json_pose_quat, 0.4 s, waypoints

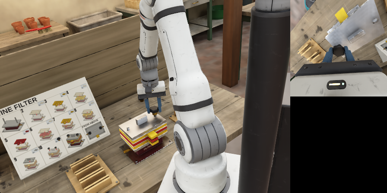R 322 -301 159, 0 1 -100, 92 40 0, 37. Base. Camera -66 512 771, 39 -76 -52, -91 -38 -14
{"arm": {"position": [0.322, -0.301, 0.159], "rotation": [0.004, -0.547, -0.837, -0.002], "gripper": 0.037}, "base": [0.000, 0.000, 0.000]}

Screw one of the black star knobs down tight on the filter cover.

{"arm": {"position": [0.323, -0.301, 0.151], "rotation": [0.003, -0.547, -0.837, -0.002], "gripper": 0.028}}
